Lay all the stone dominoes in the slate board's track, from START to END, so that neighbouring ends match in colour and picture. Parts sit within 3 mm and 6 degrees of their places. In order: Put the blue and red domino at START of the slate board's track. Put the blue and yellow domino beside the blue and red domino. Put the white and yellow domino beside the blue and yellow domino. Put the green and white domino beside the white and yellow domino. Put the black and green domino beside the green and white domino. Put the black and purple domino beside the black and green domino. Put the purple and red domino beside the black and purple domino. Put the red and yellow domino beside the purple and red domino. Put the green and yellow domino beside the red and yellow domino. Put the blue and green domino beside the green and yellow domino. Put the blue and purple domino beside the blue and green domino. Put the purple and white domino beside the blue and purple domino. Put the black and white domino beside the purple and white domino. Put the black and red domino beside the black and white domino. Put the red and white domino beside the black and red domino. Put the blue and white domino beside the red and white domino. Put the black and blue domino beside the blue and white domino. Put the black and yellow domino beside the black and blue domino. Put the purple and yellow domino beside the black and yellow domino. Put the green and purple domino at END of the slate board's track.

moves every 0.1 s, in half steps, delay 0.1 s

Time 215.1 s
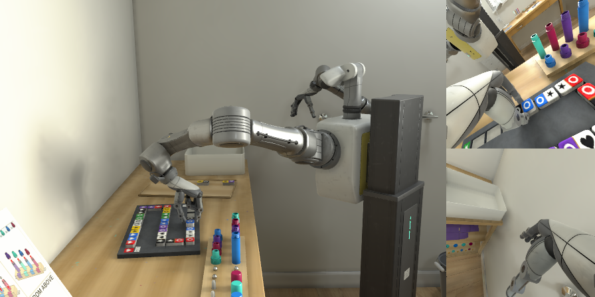C512 R600571801500600500428500570104t509490633i525612635m507613635r489613631e689573775 L470627586500600500400500491011t515468634i517432635m507452567r489453560e505544537

L503506499t500486496
L503504499t500486496
Lt500486496
Lt500486496
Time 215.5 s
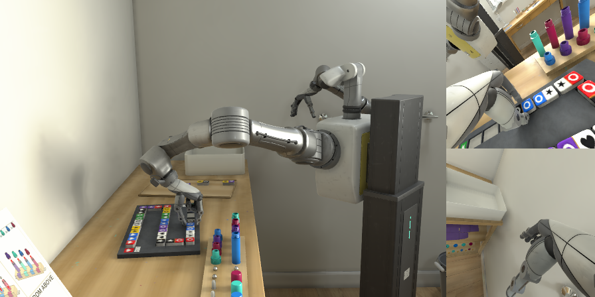C512 R599571801500600500428500570104t509490633i525612635m507613635r489613631e689573775 L470629586500600500400500490011t515468634i517432635m507452567r489453560e504544537

Lt500486496
Lt500486496
Lt500486496
Lt500486496
Lt500487496i502512496
Lt500494499i501506499
Lt500501500i500499500
hold
Li500499500
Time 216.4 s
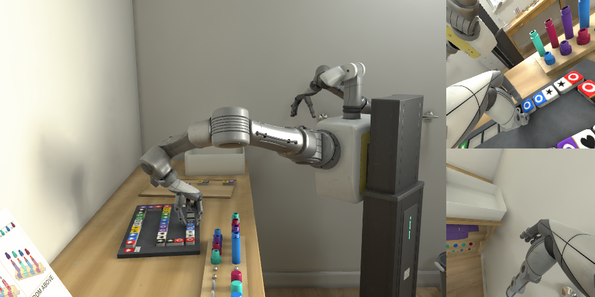C512 R600571802500600500428500570104t509490633i525612635m507613635r489613631e689573775 L470629586500600500400500490012t515470634i517431635m507452567r489453560e504544537

Lt500500499i500499500
Lt500501500i500498500
Lt500504500i500495500
Li500495500
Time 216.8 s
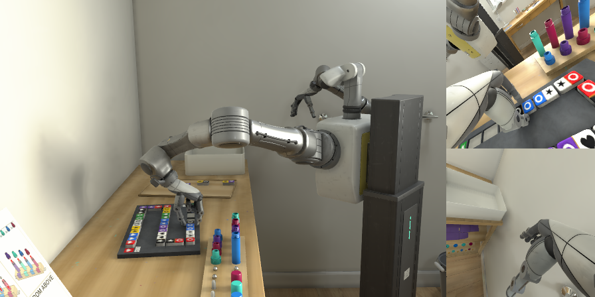C512 R600571801500600500428500570104t509490633i525612635m507613635r489613631e689573775 L470629586500600500400500490014t515471634i517430635m507452567r489453560e504544537

Lt500501500i500495500
hold
hold
L502496501i500501500
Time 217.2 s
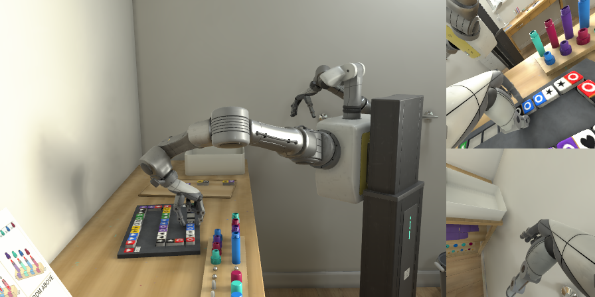C512 R600571801500600500428500570104t509490633i525612635m507613635r489613631e689573775 L470629586500600500400500490019t515473634i517424635m507452567r489453560e504544537

L502494501i500502500
L501490498i500501500m500501504r500501503
L501482498t500501500m500501506r500501505
L503474499m500500506r500501506
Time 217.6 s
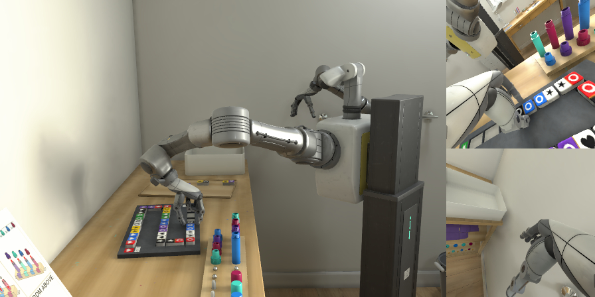C512 R600571801500600500428500570104t509490633i525612635m507613635r489613631e689573775 L470628586500600500400500490018t515473634i517426635m507452570r489454562e504544537

L503468517500494500500i500499500m500500507r500501506
L503468541500488500500m500500506r500501505
L503476570500480500500i499499500m500501504r500502504
L505486595500472500500m499500502
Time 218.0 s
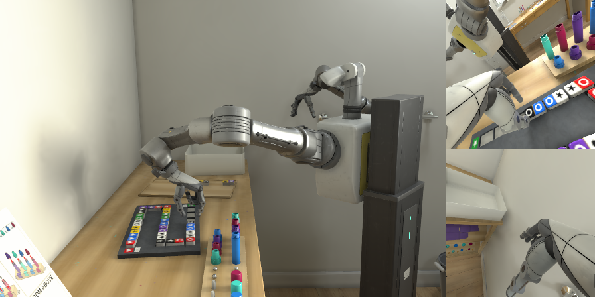C512 R600571801500600500428500570104t509490633i525612635m507613635r489613631e689573775 L470622591500600500401500485019t515474634i517424635m507453578r489456570e505543537

L505494614501466498500
L506498626501462498500m500500501
L506498630502462501500
L508498631502462501500e458500553
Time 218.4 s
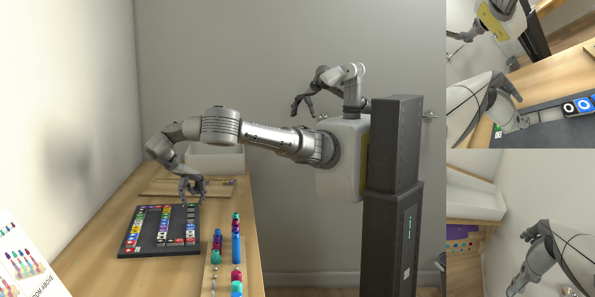C512 R599571802500600500428500570104t509490633i525612635m507613635r489613631e689573775 L471621615501600499408500461019t515474634i516424635m507453580r489457571e497544544

L508498631504460502500e461494557
L505498632504460502500e462496559
L506500630502460501500
L508500631502462501500
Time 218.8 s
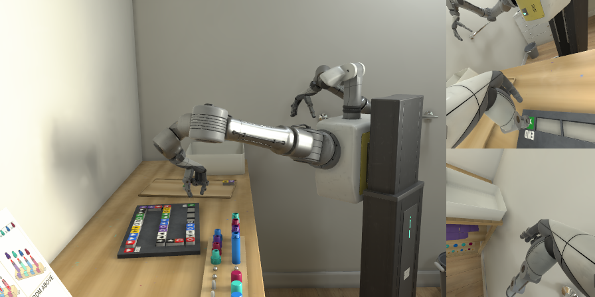C512 R600571802500600500428500570104t509490633i525612635m507613635r489613631e689573775 L472621642500600499422499438019t515474634i516424635m507453580r489457571e489544556

L508498631504462502500
L507498633504460502500
L505498632504460502500e470492585
L505500632504460502500e474486594
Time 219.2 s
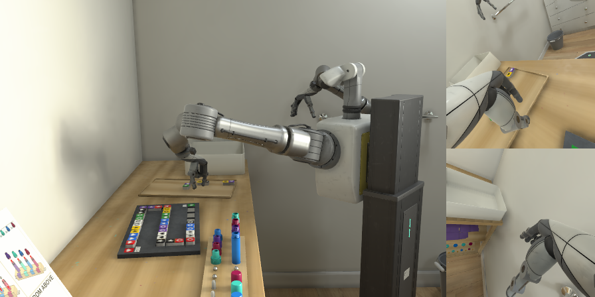C512 R600571802500600500428500570104t509490633i525612635m507613635r489613631e689573775 L473621670501600498442499419019t515474634i516424635m507453580r489457571e481545570

L505498632504460502500
L506500630504462502500
L505502619504464502500
L505508604503468503500e498480596
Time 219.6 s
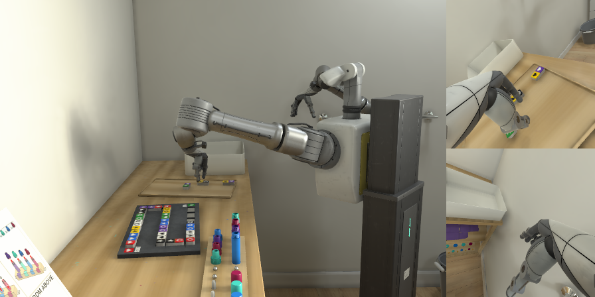C512 R600571802500600500428500570104t509490633i525612635m507613635r489613631e689573775 L473621697501600499466499406019t515474634i516424635m507453580r489457571e477542591

L503510579503476503500e503482580
L504512554504484502500e503490561
L502510529504490502500
hold
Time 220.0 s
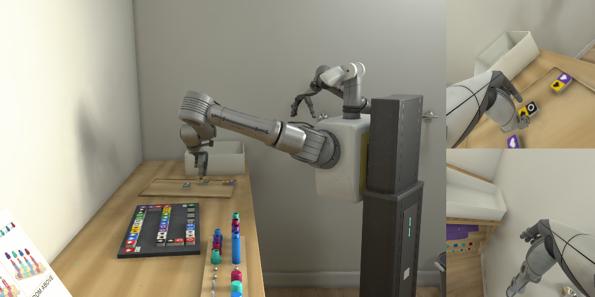C512 R600571802500600500428500570104t509490633i525612635m507613635r489613631e690573775 L474623712501600499481500402019t515474634i516424635m507453580r489457571e477538607

hold
hold
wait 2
L499500497
L498500495
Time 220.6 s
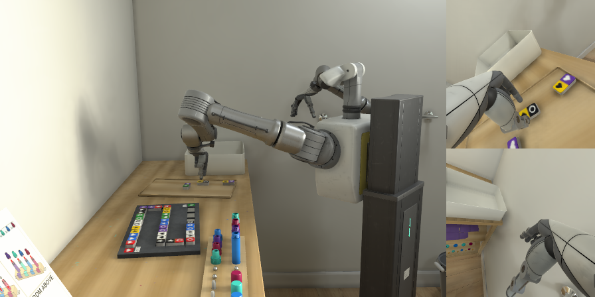C512 R600571802500600500428500570104t509490633i525612635m507613635r489613631e690573775 L474624713500600500482500402019t515474634i516424635m507453580r489457571e477538608

hold
hold
hold
L503510499
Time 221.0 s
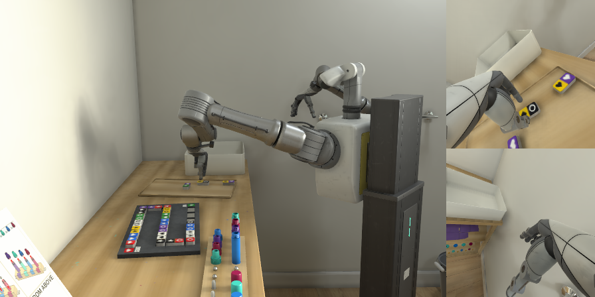C512 R600571802500600500428500570104t509490633i525612635m507613635r489613631e690573775 L474624713500600500482500402019t515474634i516424635m507453580r489457571e477538608

L504520500
L503526497498502499500
L502524496
L501520498500500500500
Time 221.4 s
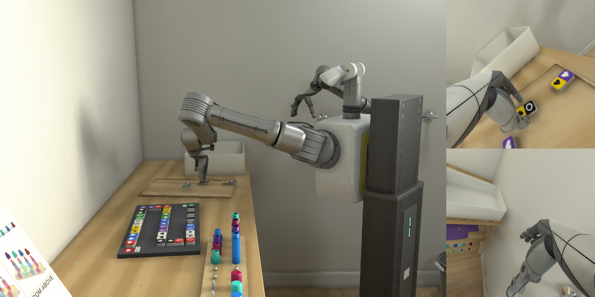C512 R600571802500600500428500570104t509490633i525612635m507613635r489613631e690573775 L474628713500600500481500402019t515474634i516424635m507453580r489457571e476539609

L501512498
L501504498
L502502496
hold
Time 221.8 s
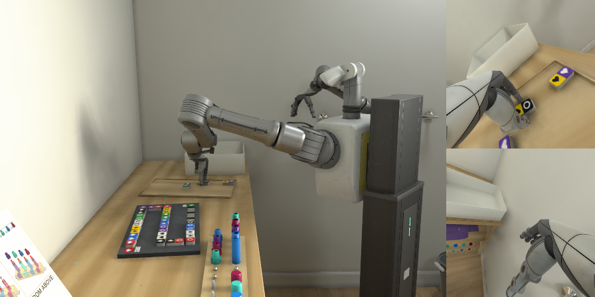C512 R600571802500600500428500570104t509490633i525612635m507613635r489613631e690573775 L474630713500600500482500402019t515474634i516424635m507453580r489457571e476541610

hold
Li500501500
Lt500496500i500504500
hold
Li500504500
L501498498t500497500i500504500
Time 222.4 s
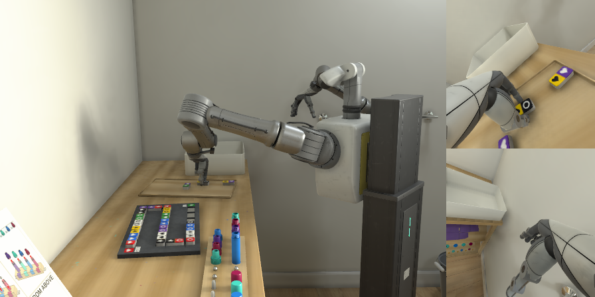C512 R600571802500600500428500570104t509490633i525612635m507613635r489613631e690573775 L474631713500600500482500402015t515471634i516427635m507453580r489457571e476541610

Li500504500
Lt500497500i500504500
Lt500499500
Lt500492498i501508498m500500498r500499498
Lt501486496i502513496m500500496r500500497
L501498498t501485496i502514496r500500497
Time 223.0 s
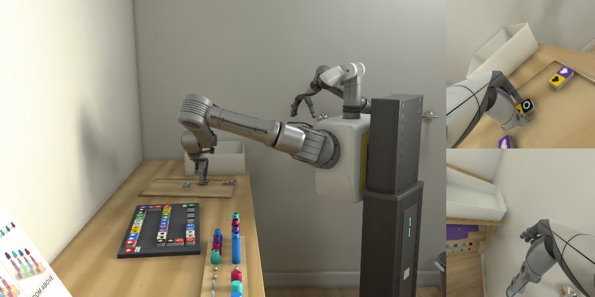C512 R600571802500600500428500570104t509490633i525612635m507613635r489613631e690573775 L474631713500600500482500402011t515469634i516431636m507453579r489457571e476541610

L501494498t501484496i502515496m500500497r500500497
L501488498t501485496m500500497r500500497
L501480498t501485496i503515495m500500497r500500497
L501472494t501485496m500500497r500499497
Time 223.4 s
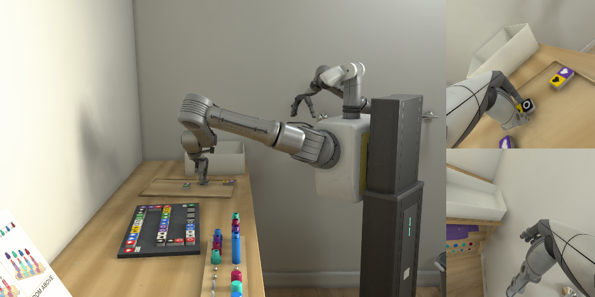C512 R600571802500600500428500570104t509490633i525612635m507613635r489613631e690573775 L474630713500600500482500402010t516468634i516431636m507453575r489456566e476541609

L501456474500508500500t501485496m500500497r500499497
L499448449500516500500t501485495m500500497r500499497
L496460417500526500500t501485495m500500497e501504426
L496480395500534500500t501485496m500499497r500499498e502516415
